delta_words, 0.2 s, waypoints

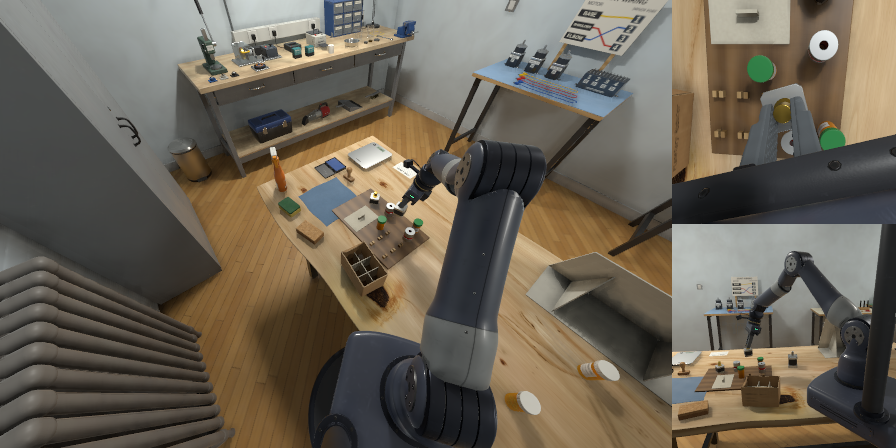R 257 632 585, -25 95 19, 58 -1 81, 15. Base. Camera 810, 0 79 61, 100 0 0

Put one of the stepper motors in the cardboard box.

R left 20 up 6 near 29 ccw 9 tipright 1 close 15 B500500500
